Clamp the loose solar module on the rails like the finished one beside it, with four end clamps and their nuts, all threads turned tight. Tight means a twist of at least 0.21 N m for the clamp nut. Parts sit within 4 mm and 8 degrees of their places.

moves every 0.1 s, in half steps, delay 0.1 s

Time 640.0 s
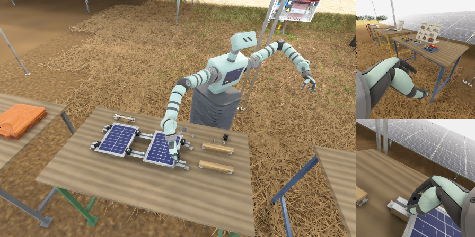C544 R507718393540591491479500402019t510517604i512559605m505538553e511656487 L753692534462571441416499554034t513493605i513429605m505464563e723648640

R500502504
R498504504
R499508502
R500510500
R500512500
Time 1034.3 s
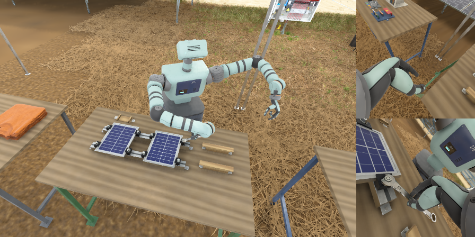C544 R532722437496600500473499596009t513527605i518549606m504549606e474671437 L649693458436568464425453546015t513480604i513441605m505463562e647649559

R507496508
R510496510
R511496513i500496499
R509494512
R507492508
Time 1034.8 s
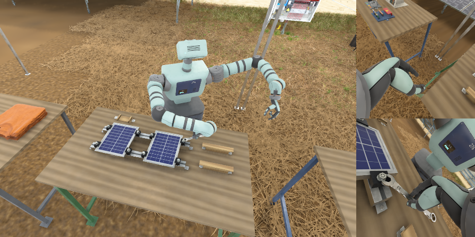C544 R535723439496600500472499596010t513527605i518549606m504549606e477672437 L649693458436568464425453546015t513480604i513441605m505463562e647649559

R504490505t501506498m500497498
R500490504t500506498
R498492504m500498499
Rt500509498i500495498
Rt500511497i500494498m500497499
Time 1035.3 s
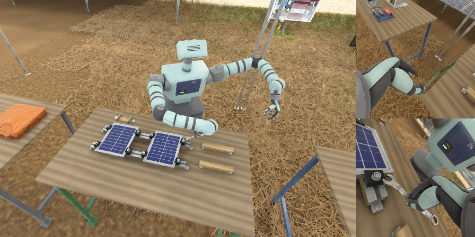C544 R536721440496600500472499596010t514527604i518549606m503548605e478671437 L649693458436568464425453546015t513480604i513441605m505463562e647649559

hold
Rt500510497m500496498
Rt500509497
hold
R497490501t500508498m500497499
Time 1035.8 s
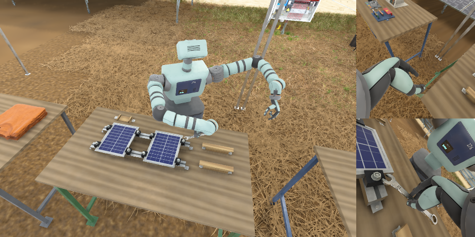C544 R537721440496600500472499596009t514527604i518549606m503548605e478671437 L649693458436568464425453546015t513480604i513441605m505463562e647649559

R496482500500496500500
R489476499500490500500t500510497i499494498
R482478495500482500500
R476484489500474500500t500509497i499495498
R471492486500468500500
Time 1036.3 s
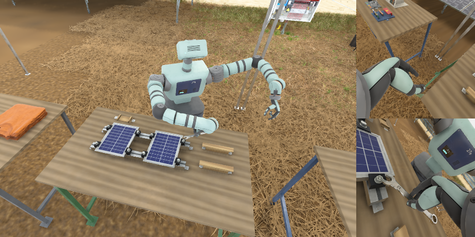C544 R534717438496600499463499593009t514527604i518549606m503549606e478665438 L649693458436568464425453546015t513480604i513441605m505463562e647649559

R469496485500466500500t499508498
R469496485499466502500t499509497i500494498
R469496485499466502500t500510497i500493498m501496498
R469496485499466502500
R469498485499466502500
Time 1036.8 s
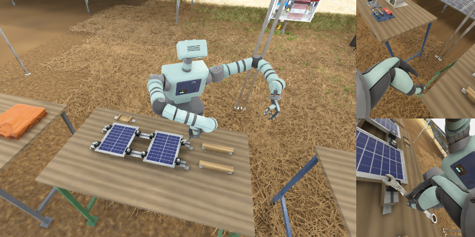C544 R526717434496600498435499576009t513527604i518549606m504549606e478657438 L649693458436568464425453546015t513480604i513441605m505463562e647649559

R469498485500466500500
R469496485500466500500
R469496485499466502500
R471496486497464501500e492484502
R471496486497466501500
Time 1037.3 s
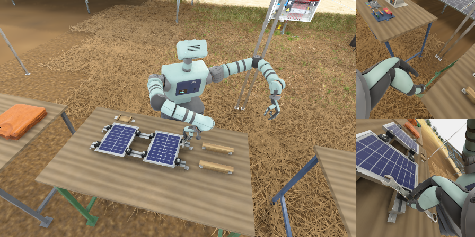C544 R520717430496600497416498554009t513527604i518549606m504549605e476652439 L649693458436568464425453546015t513480604i513441605m505463562e647649559

R469496485500466500500
R469498485500466500500
R469498485499466502500
R469496485499466502500
R469496485498466499500
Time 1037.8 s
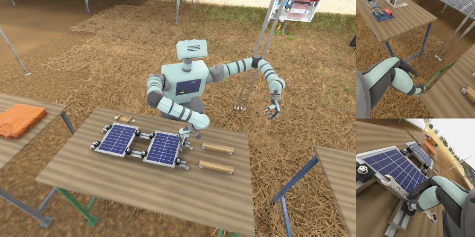C544 R512717425497600495403498524009t513527604i518549606m504549605e471647440 L649693458436568464425453546015t513480604i513441605m505463562e647649559

R469496485498466499500
R469496485499466502500
R469498485499466502500
R472498485498466499500
R469498485500466500500
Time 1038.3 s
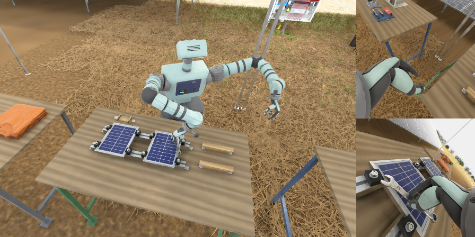C544 R504717421499600493400498491009t513527604i518549606m504549605e464642441 L649693458436568464425453546015t513480604i513441605m505463562e647649559

R469496485500466500500
R469496485497468501500
R469496485497468501500
R469496485500466500500
R469498485500466500500
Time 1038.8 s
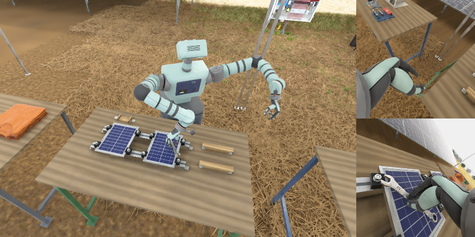C544 R497717416501600492409497460009t513527604i518549606m504549605e454639443 L649693458436568464425453546015t513480604i513441605m505463562e647649559

R469498485498468499500
R473502487498472499500
R478506490498478499500
R487510495500486500500
R495508497
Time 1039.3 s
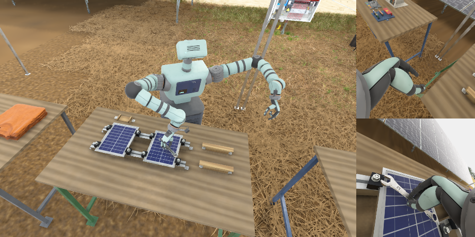C544 R490718412503600492423497436009t513527604i518549606m504549605e443639446 L649693458436568464425453546015t513480604i513441605m505463562e647649559

R497504501
hold
Rt502510498
hold
hold
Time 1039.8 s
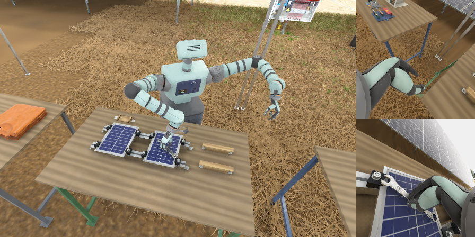C544 R489719412503600492425497434009t513527604i518549606m504549605e442639446 L649693458436568464425453546015t513480604i513441605m505463562e647649559

Rt501509497i499494498
Rt500507498i499496499m499497499
R498500499498500499500t500506498m499498499
R498504499497500496500t500505498
R499506497498502495500
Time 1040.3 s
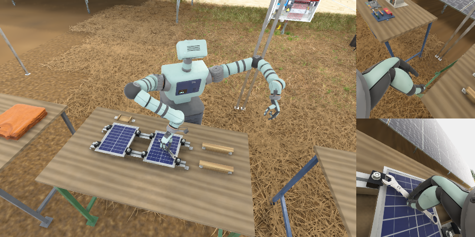C544 R489720411504600492425497434009t514527605i518549606m503549605e442640446 L649693458436568464425453546015t513480604i513441605m505463562e647649559

R500508496497504494500
R499508497t500509498i500495498
R498504499t500511497i500493497m501497499
Rt500512497
hold
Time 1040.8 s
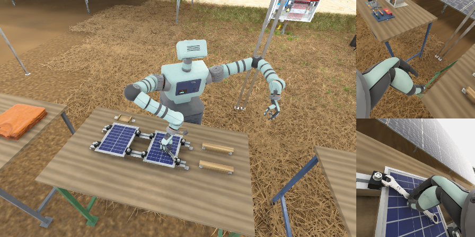C544 R490722410507599490424499435009t513527604i518549606m503549605e442642445 L649693458436568464425453546015t513480604i513441605m505463562e647649559

hold
R500496500498498499500t501510497
R500496500496496498500
R501498498496496498500t501509497i499494498
R504498497498496499500
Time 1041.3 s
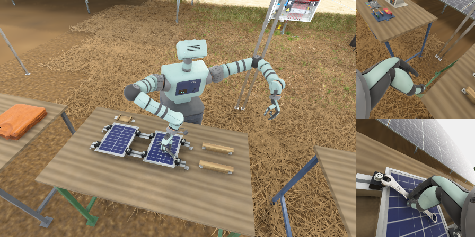C544 R490722410508599489425499434009t513527605i518549605m504549606e442642445 L649693458436568464425453546015t513480604i513441605m505463562e647649559

R507498495
R507496495t501510497
R508496493t501511497i500493498
R510496494
R507498495498500499500
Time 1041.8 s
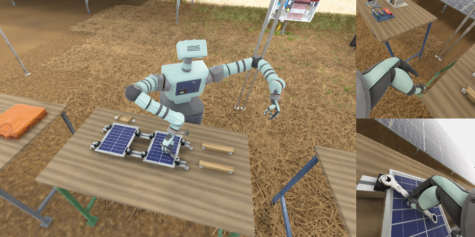C544 R492722408508599489426498433009t513527604i518549606m504549606e443642445 L649693458436568464425453546015t513480604i513441605m505463562e647649559

R504498497t500510497
hold
R500496500t500509498i499494498
hold
Rt501508498
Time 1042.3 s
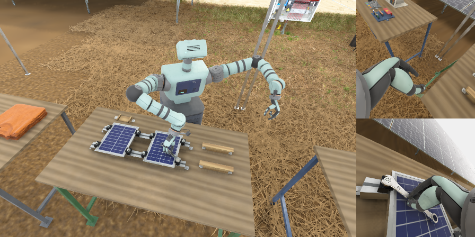C544 R494722407508599488426498433009t513527604i518549606m504549606e445642444 L649693458436568464425453546015t513480604i513441605m505463562e647649559

Rm500497499
Rt501507498i500495498
Rt501506498i500496498m500498499
R502498505500506500500t501505498
R505496507500512500500i500496499
R509496509500518500500t501509498i500494499m500497499
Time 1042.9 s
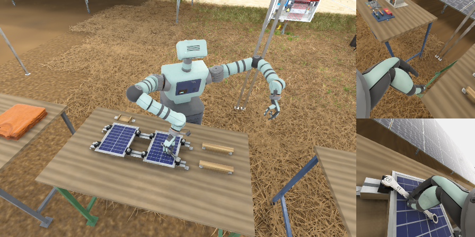C544 R494722408508599488425498434010t513527604i518549605m504549606e446642444 L649693458436568464425453546015t513480604i513441605m505463562e647649559

R510496510500522500500t501513496i500491497m500495498
R512496511500524500500t501514496i499490496m500494498
R513498509500524500500t501512496
R515498510500524500500t501510497i499492497m500495498
R515496510498524499500
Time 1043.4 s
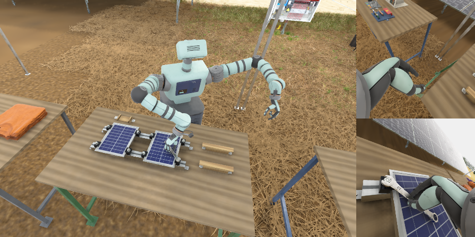C544 R497722410505599487413498451009t512528604i517549606m503550606e452643442 L649693458436568464425453546015t513480604i513441605m505463562e647649559

R514496508499524497500t502509498e525514491
R514498508501524498500t501508498e523516492
R512498507500520500500i500492498
R511498506500516500500t501507498i500493498
Rm501496498
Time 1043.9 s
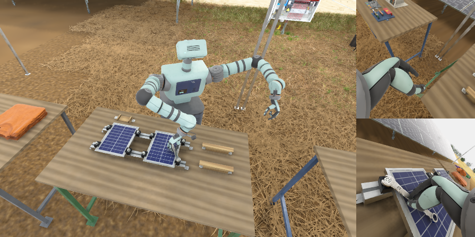C544 R500722411503599486404498470009t513528604i517550606m503550606e459645441 L649693458436568465425453546015t513480604i513441605m505463562e647649559

Rt501505498i500494498
hold
Rt501504499i500494498
Rt501507498i500493497m500495498
Rt501509498i499491497m500494498
Rt501510497
R497496501500496500500t501510497i499490497
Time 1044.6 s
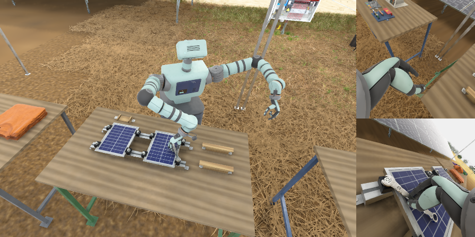C544 R501722412502599486404498474009t513528604i518550606m504550606e460645440 L649693458436568464425453546015t513480604i513441605m505463562e647649559

R496496500500492500500t501509497
R494496499500490500500t501508498i500492497
R492496498500490500500t501508498m500495498
R493498501t501507498i500493498m500496498
R493498505i500495498m500497499
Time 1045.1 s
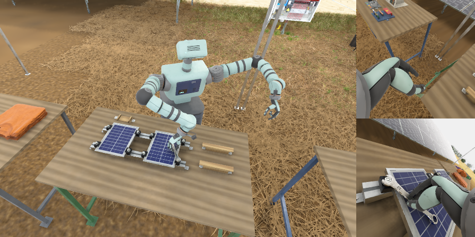C544 R500722411503599486406498467009t513527605i518549605m503549606e458645441 L649693458436568464425453546015t513480604i513441605m505463562e647649559

R491498509t500507498m500498499
R489496512t500506498i499496498
R490496515i499496499
R490496515t500508498i499495499
R491496513t500510497i500494498m500497498
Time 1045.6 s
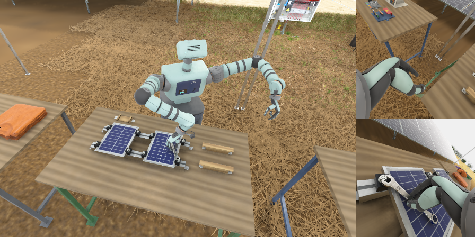C544 R498722414503599486406498467010t513527604i518549606m503549606e456644441 L649693458436568464425453546015t513480604i513441605m505463562e647649559

R492494511t500511497i500493497m500496498
R492490510t500508498m500497499
R494490506i499499500
Rt500495502i500505502m500503501
R496496503
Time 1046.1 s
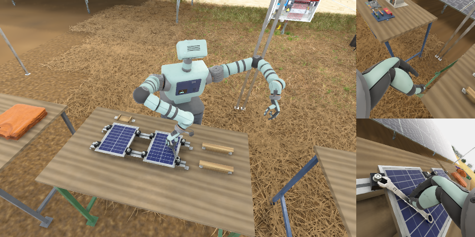C544 R497721416503599486406498467000t513535603i518544604m503545604e454643442 L649693458436568464425453546015t513480604i513441605m505463562e647649559

hold
R497498501
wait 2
R499498502502498501500t500497500i500503500m500503500
R500498500504498500500t500491500i500509500m500509500
R501498498506500501500t500488500i500512500m500512500
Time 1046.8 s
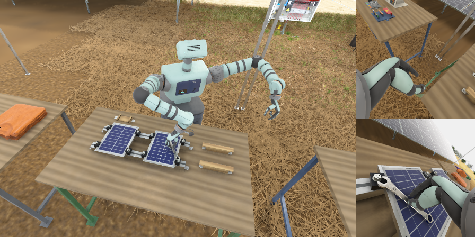C544 R497721416503599487406498466007t513530604i518549605m503549605e454643442 L649693458436568464425453546015t513480604i513441605m505463562e647649559

R502498496508500502500i500509500
R502498496509500500500
R501498498509500500500
R500498500508500502500
R500498500506500501500
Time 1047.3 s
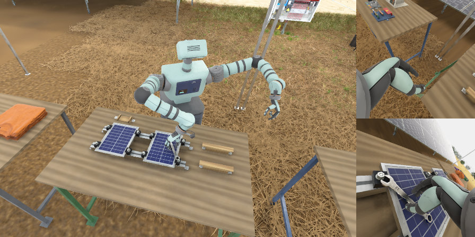C544 R498721415501600495406500466030t513518604i518560605m503561605e456643441 L649693458436568464425453546015t513480604i513441605m505463562e647649559

R500502500
R497504501
R497506501500500500500
R497506501
R497506501
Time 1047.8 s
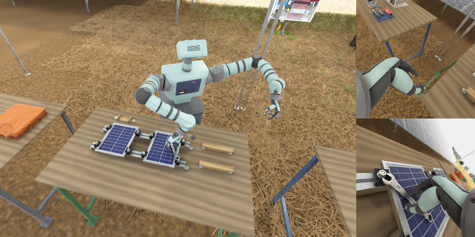C544 R498722415501600497406500466030t513518604i518560605m503561605e457644441 L649693458436568464425453546015t513480604i513441605m505463562e647649559

R497504501
hold
hold
hold
Rt500506500i500494500m500495500
R497500501t500511500i500489500m500489500
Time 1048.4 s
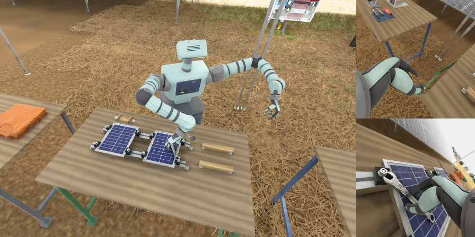C544 R498724415501600497406500466028t513519604i518559605m503560605e457645441 L649693458436568464425453546015t513480604i513441605m505463562e647649559

Rt500509500i500491500m500491500
Rt500507498i500495498m500498499
Rt502517494i499489496m500495498
Rt503526489i499483493m501492497
Rt503525489i499482493m501491497
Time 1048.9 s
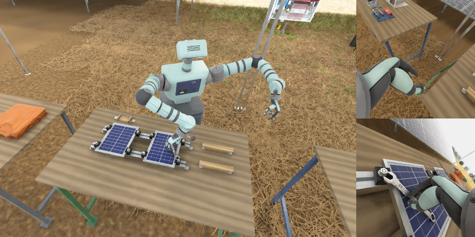C544 R498724415501600497406500466009t513530603i518551605m503552604e457645441 L649693458436568464425453546015t513480604i513441605m505463562e647649559

Ri499482492
R499498502
Rt502523490
Rt502522491i494485494m500493497
Rt502520491i494486494m500494497
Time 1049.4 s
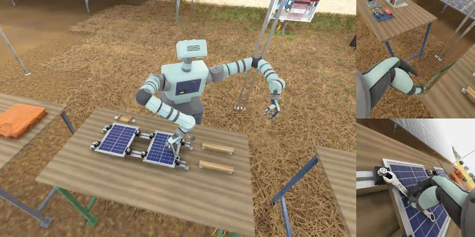C544 R498724415501600497406500467008t514530604i521550605m504550604e457645441 L649693458436568464425453546015t513480604i513441605m505463562e647649559

Rt502518493i496487495m500495498
Rt502517493i499487495
Rt502516494i499488495m500495498
hold
Rt502515494
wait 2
